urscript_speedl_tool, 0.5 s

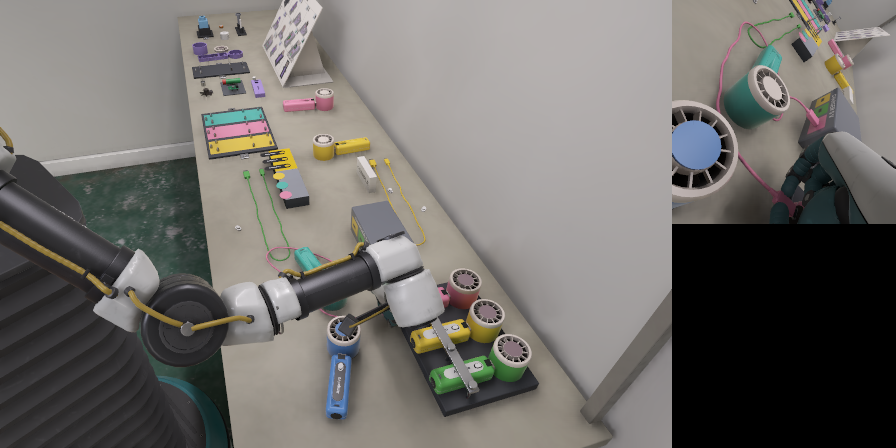R 109 701 548, 20 97 15, -35 -7 93, 1, tips 20 34 107, 19 57 108, 7 45 62, -10 43 56, -22 42 51. Base. Camera 729, 1 66 75, 100 -1 0

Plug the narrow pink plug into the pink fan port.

speedl(in_tool([-0.002, -0.001, -0.001, -0.01, 0.01, -0.03]), a=5)
rq_move(254)
set_thumb([0.000, 0.000, 0.000])
set_index([0.000, 0.000, 0.000])
set_middle([0.000, 0.000, 0.000])
set_ring([0.000, 0.000, 0.000])
set_little([0.000, 0.000, 0.000])
set_base([0.000, 0.000, 0.000])
